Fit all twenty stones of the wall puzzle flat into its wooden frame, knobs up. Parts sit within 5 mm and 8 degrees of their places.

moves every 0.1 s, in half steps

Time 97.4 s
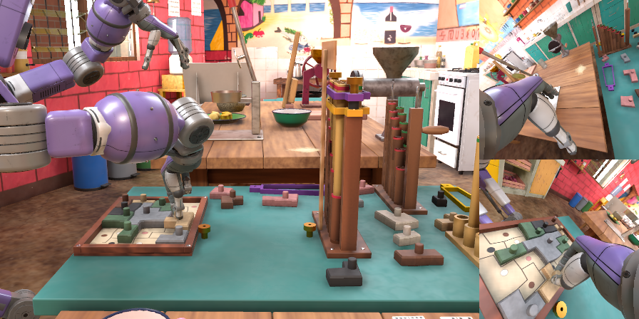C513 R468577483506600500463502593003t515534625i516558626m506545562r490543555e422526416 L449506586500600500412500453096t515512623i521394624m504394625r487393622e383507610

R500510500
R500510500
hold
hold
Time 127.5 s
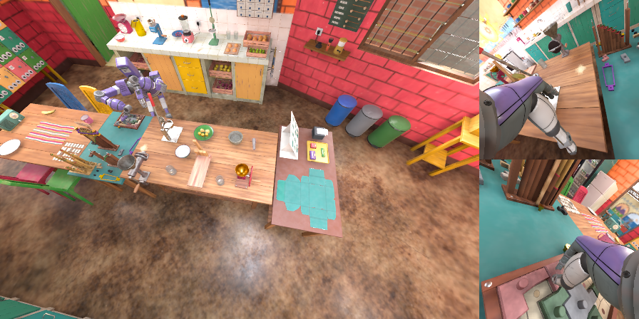C561 R159872573494600503410496456002t515535624i516560625m506545563r490543556e119798604 L244799580500600500466500594096t515512623i521394624m504394625r487393622e278800642

hold
R500502502t501509497i502489496r500501500
Rt501504499i501496499r500501500
Rt500499500i500501500r500499500
Rt500499500r500499500
Rt500498500i499502500
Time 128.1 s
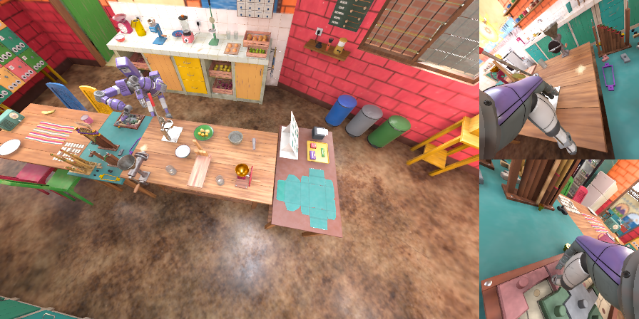C561 R160873574494600503410496456004t515534624i516561626m506545563r490542556e119798604 L244799580500600500466500594096t515512623i521394624m504394625r487393622e278800642

Rt500498500i499502500
Rt500498500
Rt500498500i500501500m500500501r500500501
Rt500498500m500499505r500499505
Rm500499504r500498507
Rm500499507r500498508
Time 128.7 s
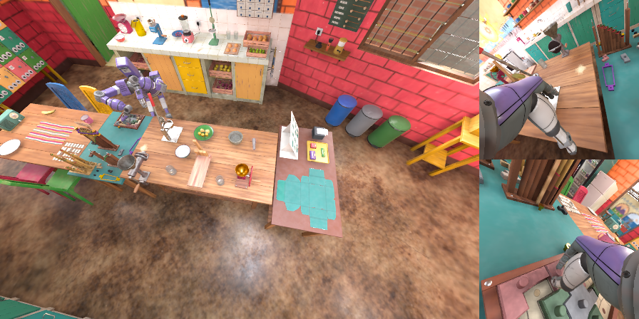C561 R160873574494600503410496456008t515531624i515564626m507544566r490541560e119798604 L244799580500600500466500594096t515512623i521394624m504394625r487393622e278800642

hold
Rr500500503
R500498498m500501503r500500502
R498482498m500500502
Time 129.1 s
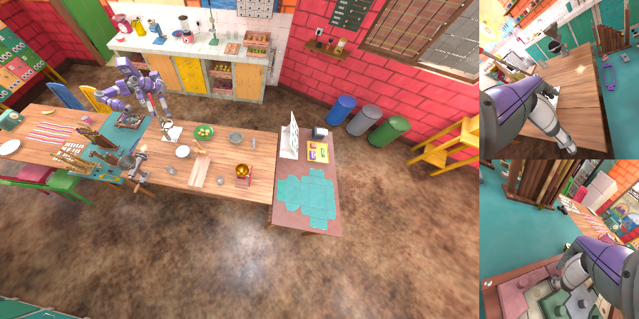C561 R159873574494600503410496456008t515531624i515564626m507544571r490540565e119798604 L244799580500600500466500594096t515512623i521394624m504394625r487393622e278800642

R493462497500498500500t500498501i500502500m500500502
R467454485500486500500t500496501i500504500m500500502
R437456469500472500500t500496500
R409468459500462498500e399516557
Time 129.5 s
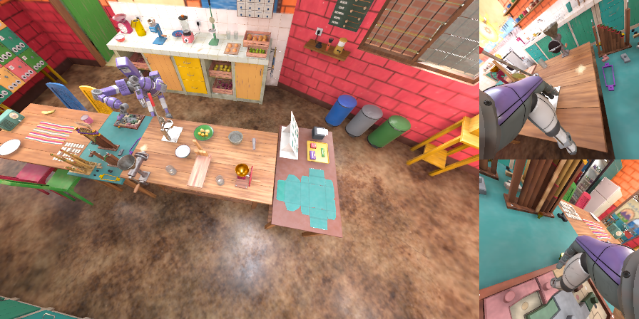C561 R153864570494600503415496448012t515528625i516566626m507544574r490540566e111795609 L244799580500600500466500594096t515512623i521394624m504394625r487393622e278800642

R396482455500458498500e390536567
R394490453498456498500e397550572
R396492453498456500500
R396492451500456500500
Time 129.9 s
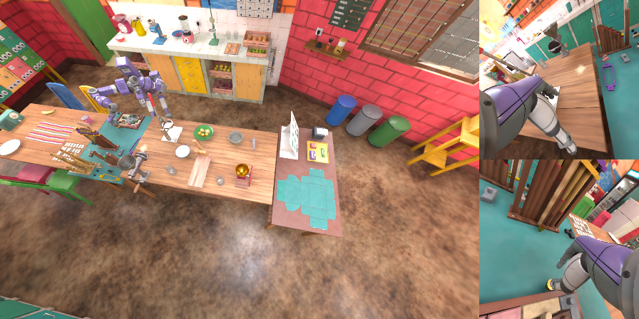C561 R131861560495600501435497424014t515526624i515567626m507544574r490540566e089805623 L244799580500600500466500594096t515512623i521394624m504394625r487393622e278800642

R393492449500454498500
R391492449498454498500
R392492451498454498500
R392490451500454500500
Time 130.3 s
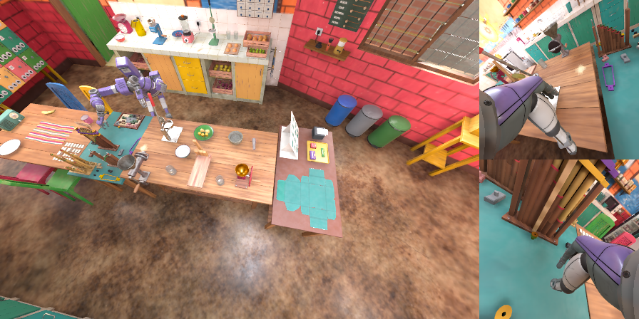C561 R109859549497600499464498407014t515526624i515567626m507544574r490540566e078817636 L244799580500600500466500594096t515512623i521394624m504394625r487393622e278800642

R396490451500456500500
R402492454500460498500
R415494460500464498500
R435492469498472500500
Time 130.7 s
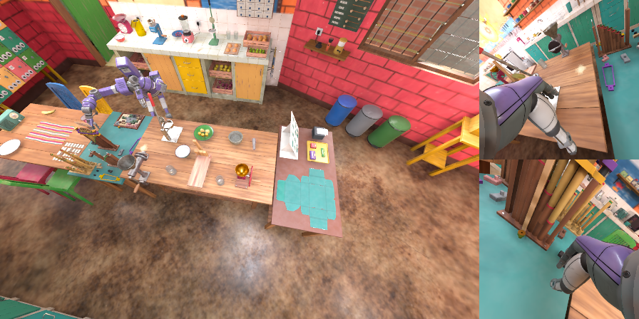C561 R089858539499600500493499400014t515526624i515567626m507544574r490540566e078817636 L244799580500600500466500594096t515512623i521394624m504394625r487393622e278800642

R454494478498480500500
R474498488500488502500
hold
hold
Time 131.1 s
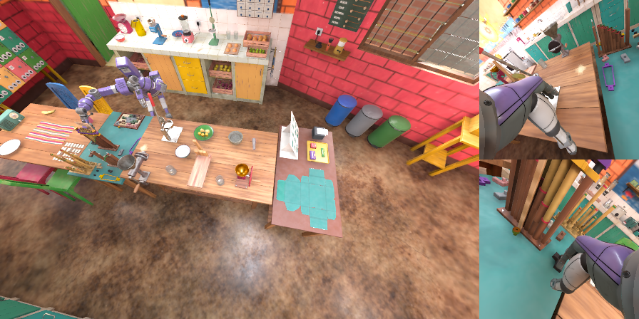C561 R082857535498600499503499400014t515526624i515567626m507544574r490540566e080815634 L244799580500600500466500594096t515512623i521394624m504394625r487393622e278800642

R500500500
hold
B506497500
B519490501
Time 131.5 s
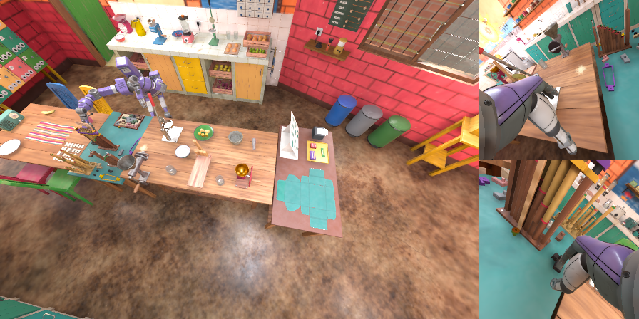C561 R082856534498600499503499400014t515526624i515567626m507544574r490540566e080815633 L244799580500600500466500594096t515512623i521394624m504394625r487393622e278800641

B533482502
B542477502
B543476502
B536480501
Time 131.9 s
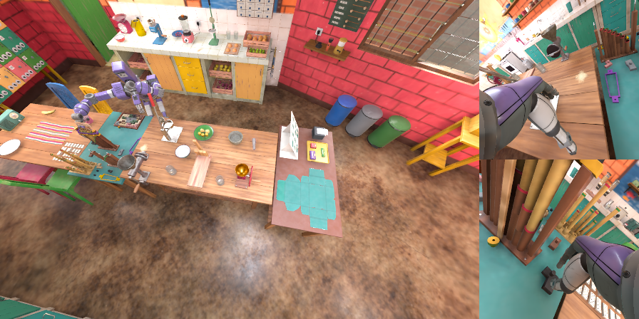C561 R080857516498600499503499400014t515526624i515567626m507544574r490540566e077815615 L242800562500600500466500594096t515512623i521394624m504394625r487393622e276800624

B523487501
hold
hold
hold
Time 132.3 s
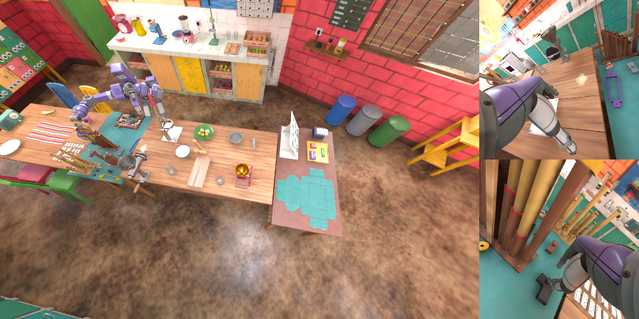C561 R079857509498600499503499400014t515526624i515567626m507544574r490540566e076815608 L241799556500600500466500594096t515512623i521394624m504394625r487393622e274800617

hold
hold
hold
hold
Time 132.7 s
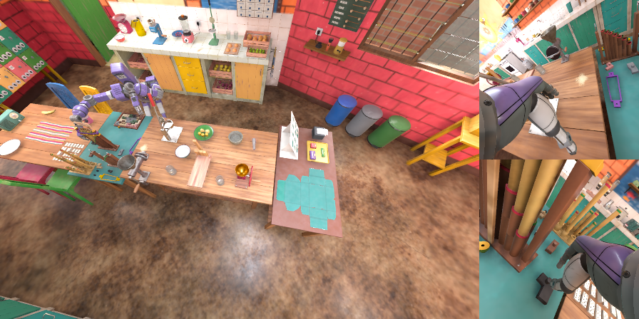C561 R080857510498600499503499400014t515526624i515567626m507544574r490540566e076815608 L241799556500600500466500594096t515512623i521394624m504394625r487393622e275800618

R493520493502492498500
R484540486502486498500
R482546486500488498500
R487540492500492498500
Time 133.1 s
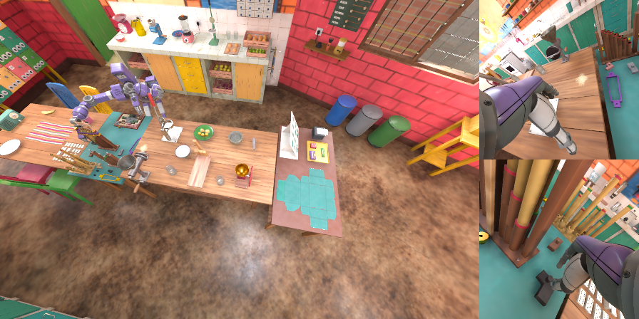C561 R077865508499600500511500401014t515526624i515567626m507544574r490540566e078814606 L241799556500600500466500594096t515512623i521394624m504394625r487393622e275800618

R495524495
R498508498500498500500
hold
R500500500
